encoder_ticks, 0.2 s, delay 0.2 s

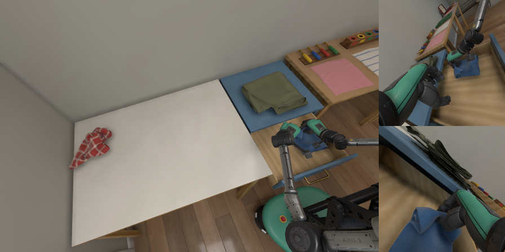R joints 27 18 -75 62 -46 -44 109, 498 -70 720, 41 1 -91, 91 1 41, 4, tips 12 30 124, 22 48 125, 5 50 127, -13 49 122, -28 49 109. L joints 4 37 -20 103 71 -55 -50, 417 141 884, 10 -18 -98, -46 86 -21, 47, tips 15 -16 125, 21 -77 125, 4 -78 125, -13 -78 122, -28 -80 109. Torso joints 382. Base. Camera 158 659 1714, 51 -8 -86, -30 -95 -9
2351,2254,1200,2753,1527,1553,3287,4,12,30,124,22,48,125,5,50,127,-13,49,122,-28,49,109,2091,2470,1822,3219,2853,1425,1483,47,15,-16,125,21,-77,125,4,-78,125,-13,-78,122,-28,-80,109,382,0,0,2048

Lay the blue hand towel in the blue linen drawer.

2380,2162,1190,2558,1414,1600,3426,0,20,71,104,18,26,113,5,35,118,-13,47,122,-28,50,109,2091,2469,1822,3219,2852,1425,1484,47,15,-16,125,21,-77,125,4,-78,126,-13,-77,122,-28,-80,110,382,0,0,2048
